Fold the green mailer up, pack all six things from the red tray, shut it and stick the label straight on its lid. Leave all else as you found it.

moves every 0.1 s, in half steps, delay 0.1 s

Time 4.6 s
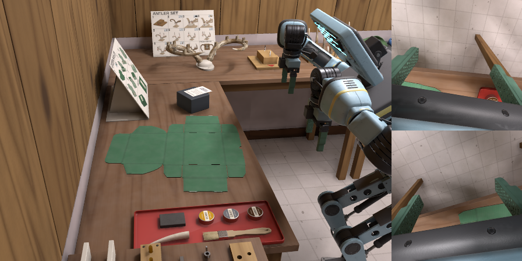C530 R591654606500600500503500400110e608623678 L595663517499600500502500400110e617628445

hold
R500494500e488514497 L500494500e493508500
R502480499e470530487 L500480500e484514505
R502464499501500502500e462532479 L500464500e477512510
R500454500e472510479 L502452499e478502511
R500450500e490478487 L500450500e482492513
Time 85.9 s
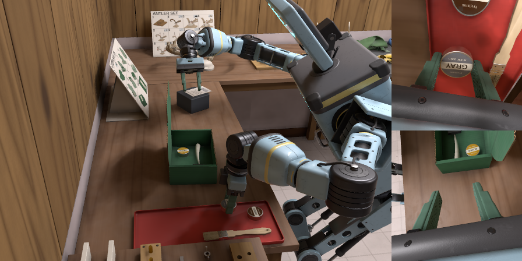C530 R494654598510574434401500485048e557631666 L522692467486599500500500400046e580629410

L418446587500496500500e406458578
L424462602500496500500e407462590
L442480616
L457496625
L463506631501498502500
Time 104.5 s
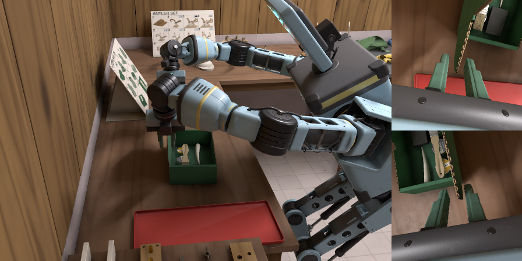C530 R474662578503582443400501496024e542630641 L476657497499596528600500504024e545618449

R500500500
hold
hold
R500498500500502500500 L502500499500498500500
R507498500501518502500 L508500501500482500500
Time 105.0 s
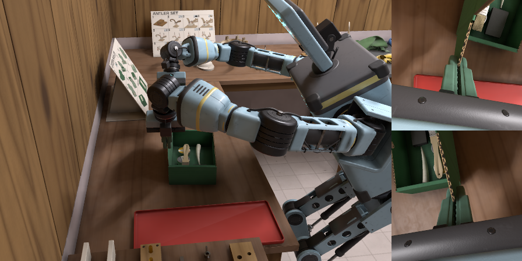C530 R474663578503582442400500496002e542630642 L476657497499596528600500505002e545618449

R516500501501538502500e529486558 L515500504500464500500
R523500498501552502500e541478567 L522500509500450500500
R528500494500562503500e545462563 L526500511501440502500
R529500488500564503500e541458547 L525500514501436502500e525474474
R526500485500560503500e528460527 L520500517501440502500e519468488
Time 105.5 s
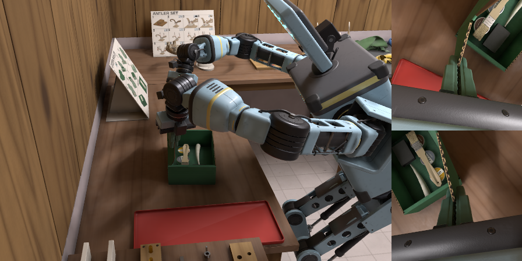C530 R479663577476581447408499539002e550625655 L481657498485596524589502545002e550616441

R521500484500558503500e519458508 L516500518501442502500e514472495
R518502484498556501500e509460496 L514502519503444500500
R516500481497556502500e501458482 L513500520503446500500
R512502479498558504500e488476471 L510500523503444500500
R510502477500558503500e473506465 L509502526504444502500
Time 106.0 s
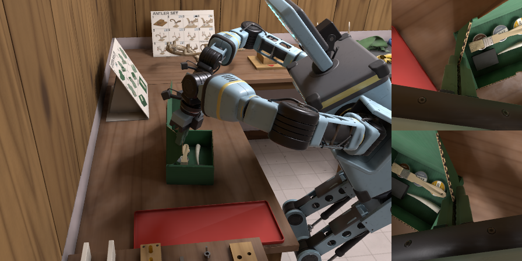C530 R485663573452580464439498579002e555614657 L484657503473595515557503582002e554609440

R506502475497566502500e460518447 L504502529504438502500
R503502470495576504500e455502421 L499502536505428504500
R501504472494570509500 L500506533507434510500e486486538
R503508478495552516500 L505510526506452518500e490500517
R509518488497532530500 L512518516506474531500e500512487
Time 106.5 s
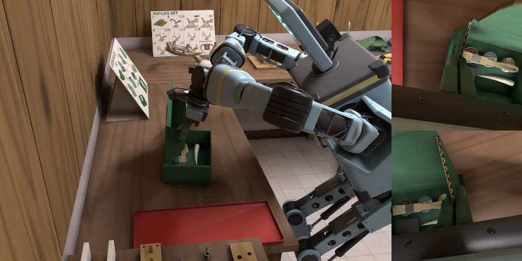C530 R487664566434575501502501600002e546614641 L486658511463593498495500600002e552602449

R518528497498514544500 L522530509503492543500e507520467
R522536503500502553500e489518486 L528538504500502553500e504538459
R520538503501498552500e485528476 L528542501500506553500e498542471
R517538502502498549500e481540472 L522542499499506548500e492540483
R513538500503496543500e481532462 L516542498495506544500e486538495
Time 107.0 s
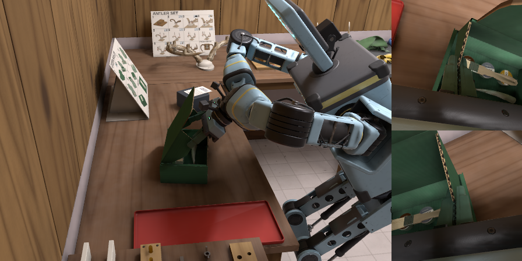C530 R492672566409540507510505599002e542617634 L492667513426567497491494599002e552609443

R510534500505492536500e488488431 L512536499494508535500
R508526501506490525500e499446416 L508526497491510524500
R504516502505492514500e506444425 L503516498490508513518
R501508502504496505500e504476459 L500508500494504505500
Re501494492 L496502501497502500500
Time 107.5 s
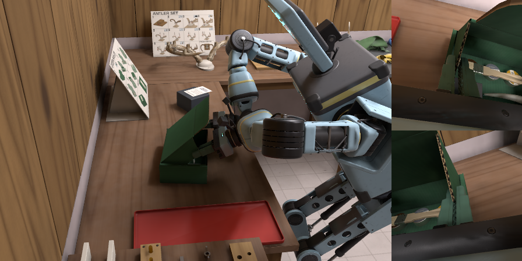C530 R494678567401513502503502600002e540613617 L495674512411545500499498600014e549618442

hold
L506498498
L522488499
L537480499
L549474498
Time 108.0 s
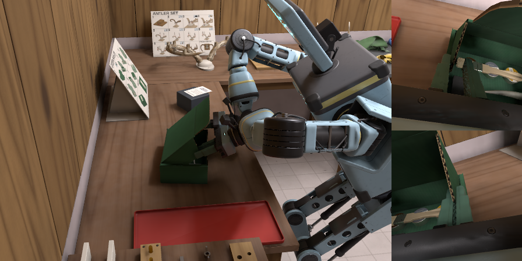C530 R494678567401513502502501600002e540612616 L498673512411545501500498600020e550617441

L544468489499500488500
L526456471497500467500e546482448
L507446460492506453508e558490434
L495438466474524459500e551476454
L486430478460542470500
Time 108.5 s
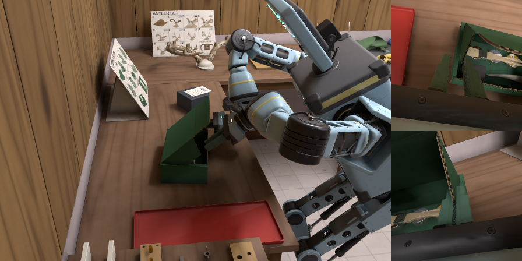C530 R494678567401513502502501600002e540612616 L506661506425566501504504600027e559613431

L481428484454548475520
L475430496454552475500
L468432511455556474500e478484531
L466442528457562473522e456502548
L465466559457570470500e435508579
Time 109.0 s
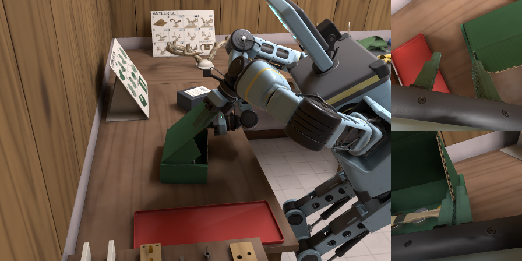C530 R494678567401513502502501600002e540612616 L500643504442581501549534581048e562604433

L463488591457580467500e423508611
L469514618459590466500e427506633
L478530624466588468500
L490524580481556482500
L498508524495520494500
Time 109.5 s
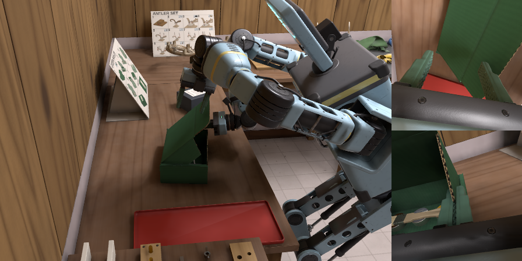C530 R494678567401513502502501600002e540612615 L492643533474596500596526503070e544606463

L499500496
hold
hold
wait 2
L497500500
L497500500
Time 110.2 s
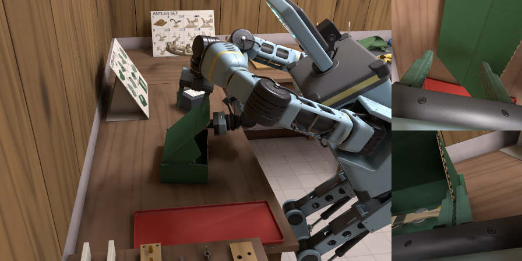C530 R494678567401513502502501600002e540612616 L492643533475597501597525499070e543607467

hold
hold
L522514496501500504500
L541528494499502508500
L539536495500502510500
L529538498501500512500
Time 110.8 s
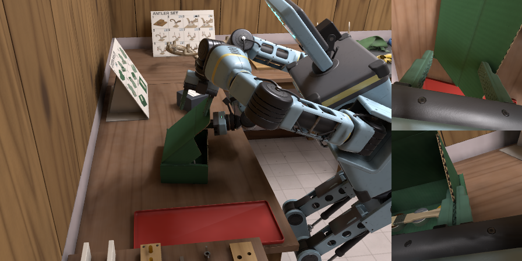C530 R494678567401513502502501600002e540612616 L495645532472596501596528499070e544607463

L519544498500500513500
L510550500500500513500
L504554499500500510500
L499554498500500507497e496516495
L489550498498500504500
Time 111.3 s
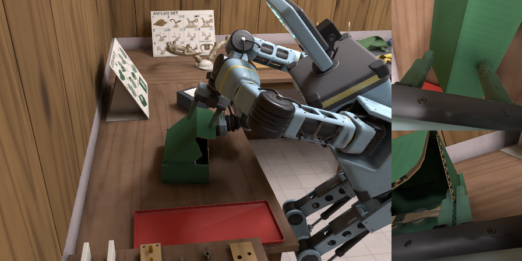C530 R494679567401512501502502600002e540613615 L500657532459591501591541499069e544611457

L477542500498500501491
L471536502
L470530500500500500477
L473522500500502500500
L477518500499500496500
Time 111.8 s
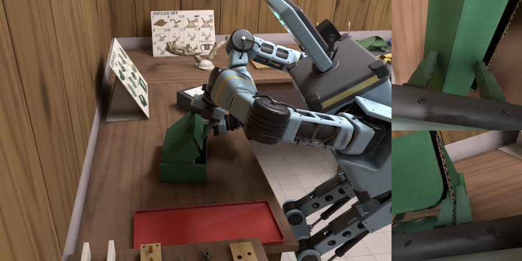C530 R493679567401514503503501600002e540612616 L496666532458591501591542499058e542616458

L484518499
hold
hold
hold
R502498496498496501518
hold
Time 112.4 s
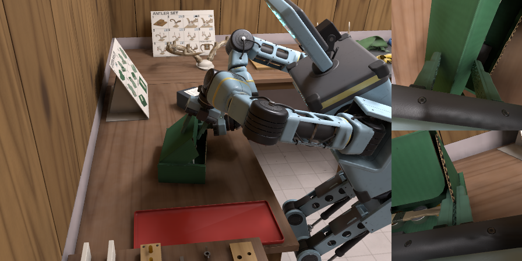C530 R493679567401514503504501600002e540612616 L492667532459591501591541498047e541617459

R502500499498498501500
R498502501
R510500500
R534496499
R559492498e500496490
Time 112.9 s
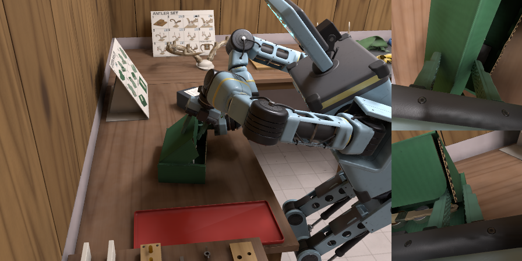C530 R495678567401514502502501600020e540612616 L492668532459591501591541498048e541617459

R575490496e500496480
R563478507501502484500e510472517 L499510498501500504500
R530460527501504454500e541426584 L504518499500500513500
R504448542503502440504e563422640 L507526500500500520500
R480458563517486462500e562482669 L510534500502500529500
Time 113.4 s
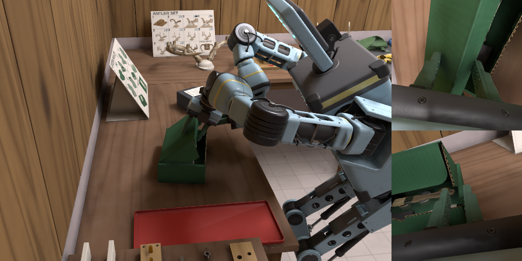C530 R509673570404529504504500600020e544604622 L493669532455589501589545498048e542617458

R452472586531468492505e562542679 L512538499501498534500
R442482599538462507500e573568670 L510538500500498533500
R446484601538462511504e590574653 L508534501500500523508
R461486597540462513500e602560626 L510520500500500483500e494536495
R475488596540462513500e612558606 L513504500500498440500e493558498
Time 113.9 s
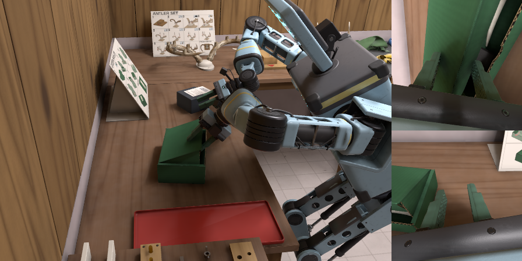C530 R498664592409541492479473594033e564612667 L496678532432573501573568499049e541621456

R490492590537464509500e613558587 L514496499501500424513e487554512
R507498582533468507500e609550565 L517498500500502427500e488532527
R518500574532470509500 L516496501501500434500
R524500565529472508500 L516500501499500446510
R525502556525476506500 L513506500500500467500
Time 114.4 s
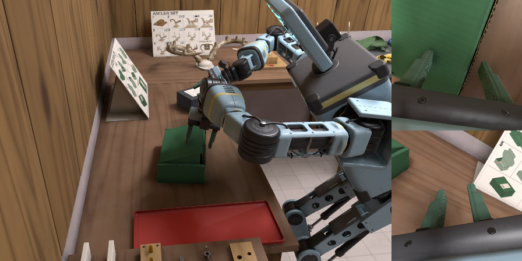C530 R496663614411539477458444571033e594626689 L500677532479598500598521498070e538631461

R526504551522478506500 L510512500500500483500
R525504549522480506500 L510514500499500488500
R525504549522480506500e565554506 L507512500499500488500e497506502
R523508550522480506500e558538504 L504512499
R523510553521480504500e553522500 L503514500
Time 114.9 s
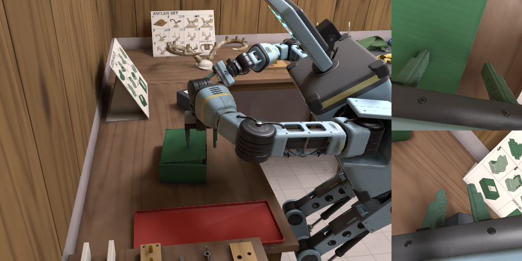C530 R504663631415539466448427544033e615642694 L503679532504600500600496498080e537633464

R523508553521480504500 L503514500
R520508553522480506500 L503512500
R518512557522478506500 L502512499
R515514559524478505500 L500510500
R515514559525478506500 L500508500
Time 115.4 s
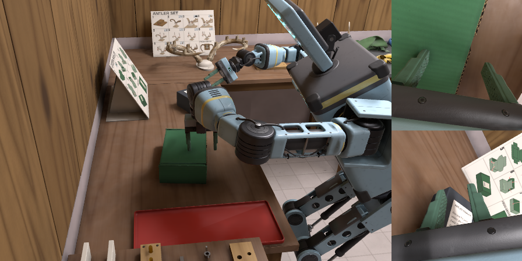C530 R509665645419542459446418522033e628647693 L503682532505600500600495498080e537634464

R515518564526474508500 L500508500
R516522581529470508500
R516524591533468507500 L500504500
R513522580530472507500e494492502
R510518563524476505500e492482503
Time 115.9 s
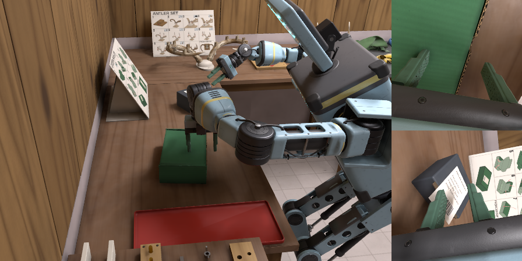C530 R514671667428549451452414483033e631650692 L503683532505600500600495498080e537635464

R505510536515486504500e492482503
R501504512e498492501
hold
hold
hold
